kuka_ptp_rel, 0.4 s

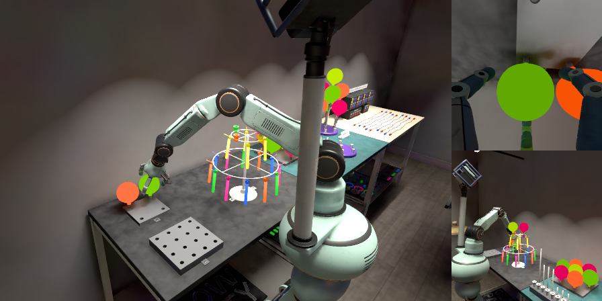R joints -28 53 77 -32 22 -12, 641 299 882, 46 6 -88, 34 91 24, 112, tips 0 -64 147, 56 32 146, -55 32 146. Torso joints 305. Base. Camera -385 866 1579, 63 -65 -42, -70 -71 4

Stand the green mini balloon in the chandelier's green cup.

PTP_REL {A1 0.14, A2 1.15, A3 -1.15, A4 0.43, A5 0.09, A6 -0.57}
GRIP(111.8)
